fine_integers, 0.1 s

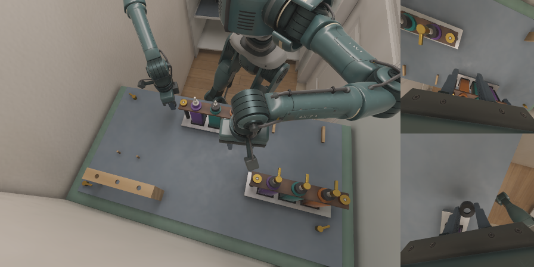R 463 3 81, 0 1 -100, -48 -87 0, 32. L 439 359 244, 0 0 -100, 66 -75 0, 41. Base. Camera 608 463 783, -19 -36 -91, -77 64 -9
46294,279,8113,-30371,7855,54,3187,43899,35893,24412,-29360,-11100,36,4102,0,0,0

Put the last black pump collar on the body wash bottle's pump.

45873,1151,14033,-31090,4191,55,2594,43890,35896,24416,-29360,-11100,31,4102,3,-9,2
